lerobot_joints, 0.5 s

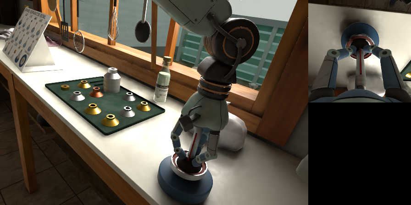R joints 15 36 76 1 61 -110, 555 -155 79, -2 -1 -100, -9 100 -1, 22, tips 0 -18 147, 17 10 147, -17 10 147. Torso joints 280. Base. Camera 326 -442 351, 34 84 -41, 94 -30 16
{"j1.pos": 14.9, "j2.pos": 36.4, "j3.pos": 76.1, "j4.pos": 0.9, "j5.pos": 61.3, "j6.pos": -110.3, "grip.pos": 16, "thumb_x.pos": 0.0, "thumb_y.pos": -17.9, "thumb_z.pos": 146.9, "index_x.pos": 16.9, "index_y.pos": 9.5, "index_z.pos": 147.0, "middle_x.pos": -17.3, "middle_y.pos": 9.7, "middle_z.pos": 146.5, "t1.pos": 279.9, "forward.pos": 0.0, "left.pos": 0.0, "turn_left.pos": 0.0}

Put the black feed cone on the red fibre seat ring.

{"j1.pos": 14.9, "j2.pos": 36.5, "j3.pos": 76.1, "j4.pos": 0.9, "j5.pos": 61.2, "j6.pos": -110.3, "grip.pos": 25, "thumb_x.pos": 0.0, "thumb_y.pos": -25.0, "thumb_z.pos": 147.2, "index_x.pos": 21.6, "index_y.pos": 12.5, "index_z.pos": 147.1, "middle_x.pos": -22.3, "middle_y.pos": 12.5, "middle_z.pos": 146.7, "t1.pos": 279.8, "forward.pos": -0.1, "left.pos": 0.0, "turn_left.pos": 0.0}
